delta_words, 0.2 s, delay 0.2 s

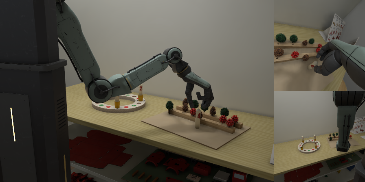R 283 384 1179, 3 100 0, 100 -3 2, 32, tips 19 31 148, 31 82 150, 9 81 150, -13 48 80. Base. Camera 506, 0 26 96, 100 -1 0

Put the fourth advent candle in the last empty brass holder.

R down 21 away 1 close 1t500500500r500500500 B500500500
